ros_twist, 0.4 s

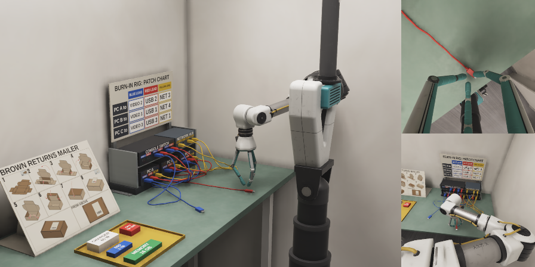R 376 -280 44, -4 -1 -100, -94 -35 4, 19, tips 0 -11 200, 19 10 200, -13 8 199. Base. Camera -510 1583 781, 50 -83 -25, -86 -51 0

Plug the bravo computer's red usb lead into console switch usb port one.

twist: {linear: {x: 0.008, y: -0.007, z: -0.057}, angular: {x: 0.00, y: 0.01, z: -0.02}}
gripper: {position: 0.019}
thumb: {thumb_x: 0.000, thumb_y: 0.000, thumb_z: 0.000}
index: {index_x: 0.000, index_y: 0.000, index_z: 0.000}
middle: {middle_x: 0.000, middle_y: 0.000, middle_z: 0.000}
cmd_vel: {linear: {x: 0.000, y: 0.000}, angular: {z: 0.000}}
